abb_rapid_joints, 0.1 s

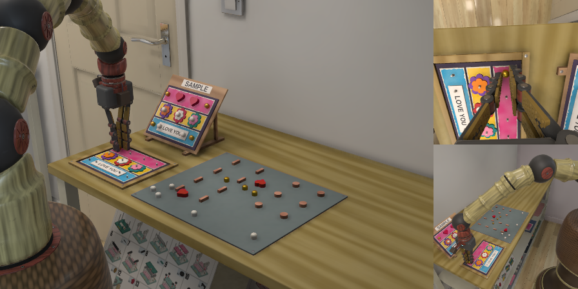R joints -66 55 18 54 0 52 129, 345 704 22, 0 2 -100, 89 45 1, 13. Torso joints 254. Base. Camera 83 -966 716, 29 87 -39, 95 -32 -3
MoveAbsJ [-65.8,55.4,17.5,53.8,0.4,52.3,128.8], vmax, fine, tool0;
g_MoveTo 12.7;
Set_torso [253.7];
Set_base [0.0,0.0,0.0];

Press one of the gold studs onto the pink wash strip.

MoveAbsJ [-65.8,56.1,17.7,53.6,0.1,52.1,129.1], vmax, fine, tool0;
g_MoveTo 0.0;
Set_torso [252.8];
